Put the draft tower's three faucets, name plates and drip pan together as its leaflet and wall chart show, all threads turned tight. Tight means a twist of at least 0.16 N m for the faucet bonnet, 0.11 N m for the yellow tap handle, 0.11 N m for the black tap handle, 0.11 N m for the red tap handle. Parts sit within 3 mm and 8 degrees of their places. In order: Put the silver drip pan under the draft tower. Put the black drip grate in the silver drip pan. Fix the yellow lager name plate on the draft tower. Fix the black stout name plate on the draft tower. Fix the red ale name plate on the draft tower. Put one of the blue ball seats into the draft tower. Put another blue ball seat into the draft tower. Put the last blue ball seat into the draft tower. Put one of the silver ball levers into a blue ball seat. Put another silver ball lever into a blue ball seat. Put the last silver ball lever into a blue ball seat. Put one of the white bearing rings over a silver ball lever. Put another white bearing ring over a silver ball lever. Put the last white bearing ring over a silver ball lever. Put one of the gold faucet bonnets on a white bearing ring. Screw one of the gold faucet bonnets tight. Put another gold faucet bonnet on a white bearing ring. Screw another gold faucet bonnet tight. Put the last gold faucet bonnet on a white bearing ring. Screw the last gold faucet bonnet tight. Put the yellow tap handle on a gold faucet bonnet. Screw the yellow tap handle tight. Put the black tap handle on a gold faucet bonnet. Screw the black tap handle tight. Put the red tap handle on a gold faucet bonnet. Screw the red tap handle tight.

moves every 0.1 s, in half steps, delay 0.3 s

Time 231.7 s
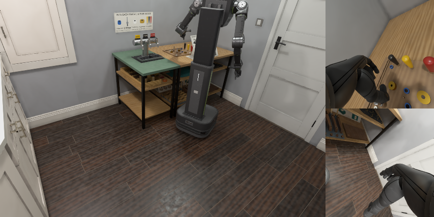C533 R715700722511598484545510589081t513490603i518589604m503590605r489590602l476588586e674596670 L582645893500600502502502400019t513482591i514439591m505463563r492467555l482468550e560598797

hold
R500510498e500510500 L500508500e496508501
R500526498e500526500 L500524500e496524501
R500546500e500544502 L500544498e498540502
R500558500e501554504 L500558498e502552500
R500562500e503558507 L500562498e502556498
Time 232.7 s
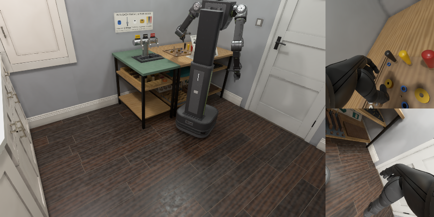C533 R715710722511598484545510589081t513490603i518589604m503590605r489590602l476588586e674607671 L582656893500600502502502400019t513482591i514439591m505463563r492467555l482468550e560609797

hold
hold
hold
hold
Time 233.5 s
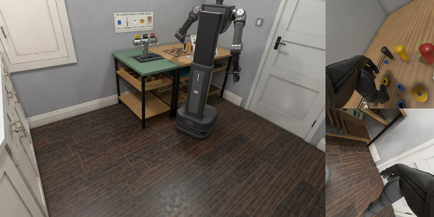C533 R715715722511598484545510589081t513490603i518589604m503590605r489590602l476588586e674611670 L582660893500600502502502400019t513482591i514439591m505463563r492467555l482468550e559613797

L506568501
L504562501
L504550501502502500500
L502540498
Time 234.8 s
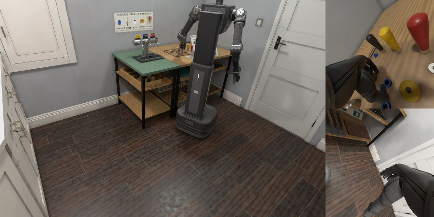C533 R715715722511598484545510589081t513490603i518589604m503590605r489590602l476588586e674611670 L583680894500600503501503400019t513482591i514439591m505463563r492467555l482468550e567616799

L500530500
L500522498
L500514498
L500508498
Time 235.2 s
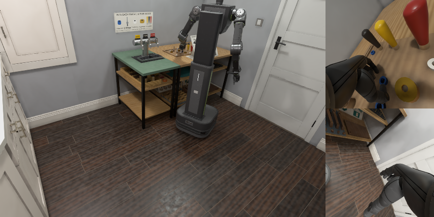C533 R715715722511598484545510589081t513490603i518589604m503590605r489590602l476588586e674611670 L583686894500600503502503400019t513482591i514439591m505463563r492467555l482468550e569616800

hold
hold
hold
L500500498t501495500i500505500
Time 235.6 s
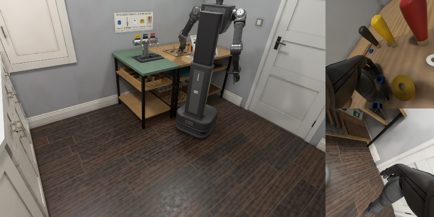C533 R715715721511598484545510589081t513490603i518589604m503590605r489590602l476588586e674611670 L583688894500600503502503400019t513482590i514439591m505463563r492467555l482468550e570616801

L500496498
Li501505500
Li500505500
Li500505500
Lt500499500i500505500
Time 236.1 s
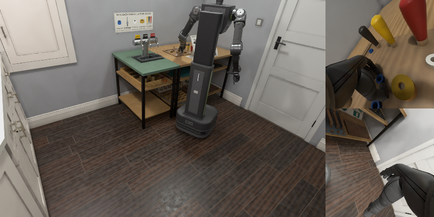C533 R715715722511598484545510589081t513490603i518589604m503590605r489590602l476588586e674611670 L583688894500600503502503400012t514478590i514443591m505463563r492467555l482468550e570617801

Li500501500
Lt500499499i500502499m500500499l500500499
Lt500496498i501504497m500500497r500500498l500500498
L500498500t500495498i501506497
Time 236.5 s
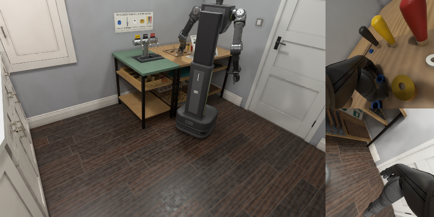C533 R715715722511598484545510589081t513490603i518589604m503590605r489590602l476588586e674611670 L583687894500600503502503400010t514477591i515447592m505463563r492467555l482468550e570617801

L500492500m500500497r500500497l501500498
L500486500t501494498i501507498m500500497l501500498
L500478498r500500498
L500474498m500500497r500500498l500500498
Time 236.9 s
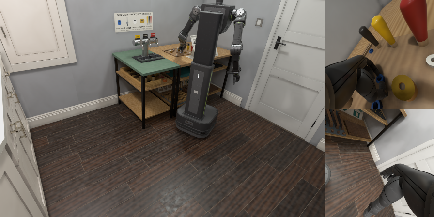C533 R715715722511598484545510589081t513490603i518589604m503590605r489590602l476588586e674611670 L583687894500600503502503400008t514476590i515447591m505463560r492467553l482467548e570617801

L500472498r500500498l500500498
L500472498
L500478500m500500498r500499498l500499498
L500488500
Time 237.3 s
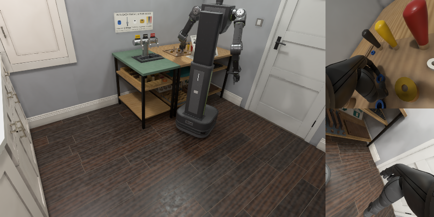C533 R715715722511598484545510589081t513490603i518589604m503590605r490590602l476588586e674611670 L583683894500600503502503400008t515476590i515448592m505463556r492467551l482467546e568616800

hold
Lm500499498r500499499l500499499
hold
hold
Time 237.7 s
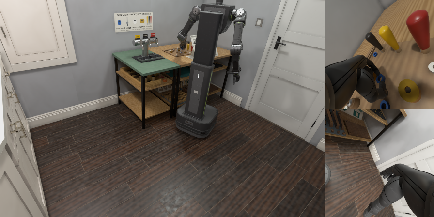C533 R715715722511598484545510589081t513490603i518589604m503590605r489590602l476588586e674611670 L583681894500600503502503400008t515476590i515448592m505463554r492466548l482466544e567616799

L480482498
L458462497500498500500r500499499l500499500
L431440495500496500500
L415424496500494500500
L405414496498494500500
L398408496498494500500
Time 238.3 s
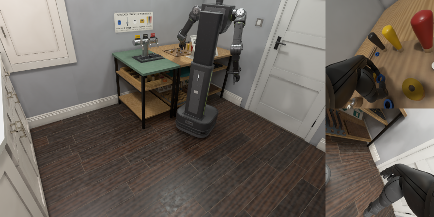C533 R715715722511598484545510589081t513490603i518589604m503590605r489590602l476588586e674611670 L580679894500600503502503400008t515476590i515448592m505462553r492465548l482465543e565615799

L397408496498494500500
R502500500 L397406496500494500500
L397406496500494500500
L397406494498494500500
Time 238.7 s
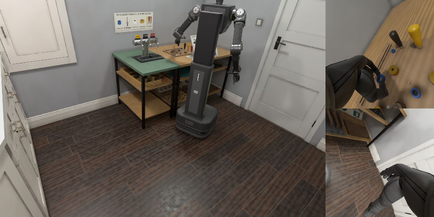C533 R715715722511598484545510589081t513490603i518589604m503590605r489590602l476588586e674611670 L564665893500600502505502400008t515476590i515448592m505462553r492464547l482465543e553609796

L397406494498492500500
L397406494498492500500
L397406496498492502500
L397406496500494502500
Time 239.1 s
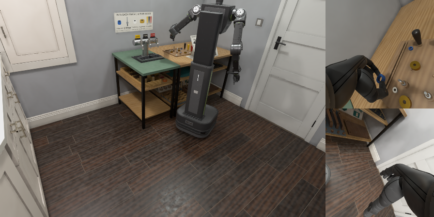C533 R715715722511598484545510589081t513490603i518589604m503590605r489590602l476588586e674611670 L546650892500600502509502400008t515476590i515448592m505462553r492464547l482465543e542600794

L398408496500494502500
L403412495500494500500
L411420495498494500500
L421428495498494502500
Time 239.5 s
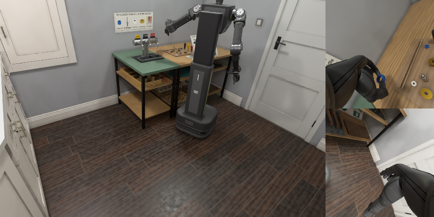C533 R715715722511598484545510589081t513490603i518589604m503590605r489590602l476588586e674611670 L529634891500600501513501401008t515476590i515448592m505462553r492464547l482465543e535592793

L435440496
L449450497500496502500
L468468497
hold
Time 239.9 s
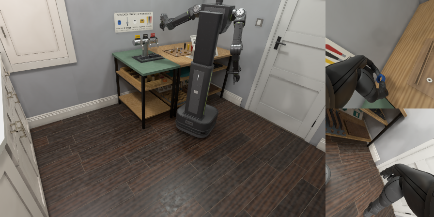C533 R715715722511598484545510589081t513490603i518589604m503590605r489590602l476588586e674611670 L513620890501600501517500401008t515476590i515448592m505462553r492464547l482465543e531585795

hold
hold
hold
B499500501
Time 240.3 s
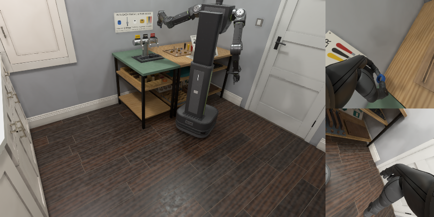C533 R715715722511598484545510589081t513490603i518589604m503590605r489590602l476588586e674611670 L506614890501600500518500402008t515476590i515448592m505462553r492464547l482465543e530582797

B494498509
B483495525
B472491542
B463488555
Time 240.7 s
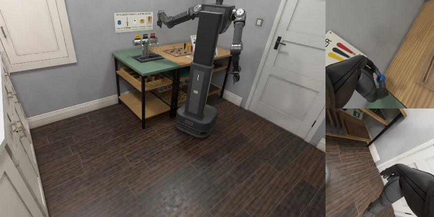C533 R715715722511598483544510589081t513490603i518589604m503590605r489590602l476588586e675611670 L504614888500600500519500402008t515476590i515448592m505462553r492464547l482465543e529582795

B457486563
B455486566
B457486563
B463488556
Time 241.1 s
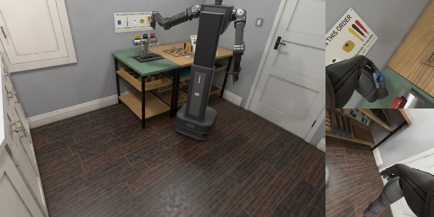C533 R711714719514598486530510595081t513490603i518589604m503590605r489590602l476588586e679611662 L477614851500600500534500406008t515476590i515448592m505462553r492464547l482465543e517582763

B472491543
B482495527
hold
hold
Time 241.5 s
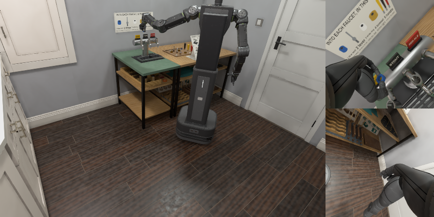C533 R708714717516598488515509598081t513490603i518589604m503590605r489590602l476588586e684611656 L456613811500600501548501412008t515476590i515448592m505462553r492464547l482465543e509582734

hold
hold
hold
hold
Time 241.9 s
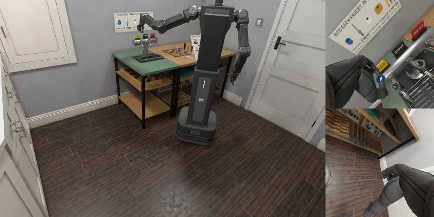C533 R707715717516598488512510599081t513490603i518589604m503590605r489590602l476588586e686611655 L453614804500600500551500414008t515476590i515448592m505462553r492464547l482465543e508582725

hold
hold
hold
hold
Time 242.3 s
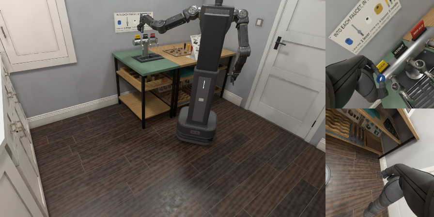C533 R707715716516598489512510599081t513490603i518589604m503590605r489590602l476588586e686611655 L453613803500600501551500414008t515476590i515448592m505462553r492464547l482465543e508582724

hold
L501516498498500506500
L499536497494500513500t499496498i501506497
L498554499491500518500
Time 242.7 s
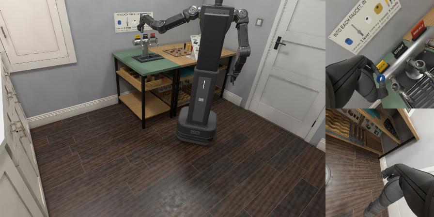C533 R707715717516598488512510599081t513490603i518589604m503590605r489590602l476588586e686611655 L453614804500600500551500414008t515476590i515448592m505462553r492464547l482465543e508582724

L498558499492500521500t499497499i501505498m500500501
L500552500493500519500t500498499r499500501
L503542499494500517500i501504498m500500502l500501501
L503532499495500511500
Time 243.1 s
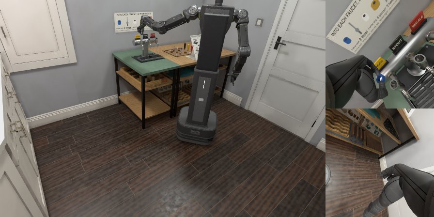C533 R707715717516598488512510599081t513490603i518589604m503590605r489590602l476588586e686611655 L452620803493600497551501414008t514476590i515447592m505462553r492464547l482465543e508583724

L503526499m500501502r500500501l501501502
Lr500500501
L502508501t500499499r500501502
Lm500500501
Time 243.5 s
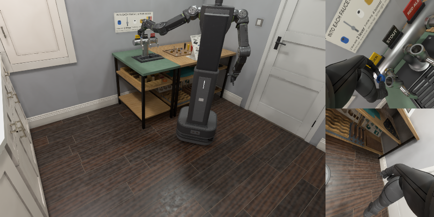C533 R707715717516598488512510599081t513490603i518589604m503590605r489590602l476588586e686611655 L452627803484599493551502414008t514476591i515447592m505462555r491464548l481466544e510586723

hold
hold
L501506498498500506500i500503499m500500501
L499514497495500511500l500500501
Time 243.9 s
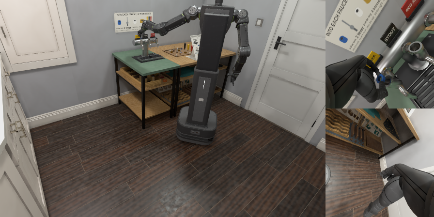C533 R707715717516598488512510599081t513490603i518589604m503590605r489590602l476588586e686611655 L452629803484598493551502414008t514476590i515448592m505463556r491465550l482466545e510586723

L501520498
L501518498498500506500
L503514499
L503510499
L503504502
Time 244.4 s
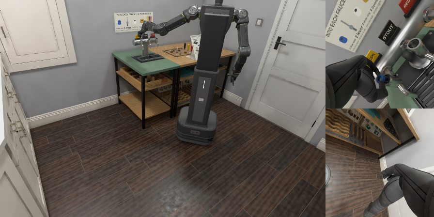C533 R707715717516598488512510599081t513490603i518589604m503590605r489590602l476588586e686611655 L451631803480598491550503414008t514476590i515447592m505463557r491465550l482466546e510587723

L505502503
hold
L504502500
hold
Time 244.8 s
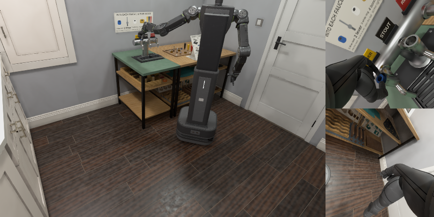C533 R707715717516598488512510599081t513490603i518589604m503590605r489590602l476588586e686611655 L451633803479597491550503414008t514476590i515447592m505463557r491465551l482466546e511588723

hold
L500502500504500493500
L500502500508500484500
L498502499511500479500
L498502499511500479500
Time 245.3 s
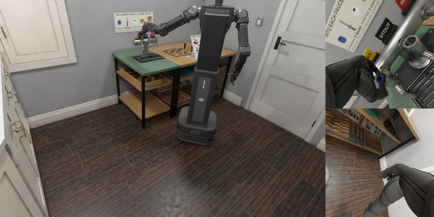C533 R707715717516598488512510599081t513490603i518589604m503590605r489590602l476588586e686611655 L452634803479597492550504414008t514476590i515447592m505463557r491465551l482466546e511588723

L500502500510500485500
hold
hold
hold
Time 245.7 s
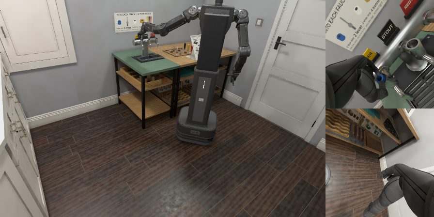C533 R707715717516598488512510599081t513490603i518589604m503590605r489590602l476588586e686611655 L452634803490599498551503414008t514476590i515447591m505463557r491465551l482466546e511588724

hold
L503500499
hold
L503498499
hold
L503500499
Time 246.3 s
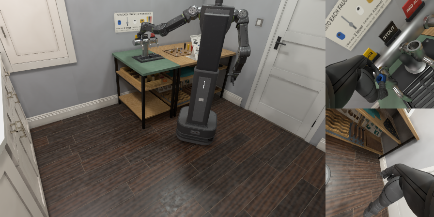C533 R707715717516598488512510599081t513490603i518589604m503590605r489590602l476588586e686611655 L452634803493600500551504414008t514476590i515447591m505463557r491465551l482466546e511588724

hold
hold
Lt500499500i500502500
Lt500501500i500501500
Li500499500
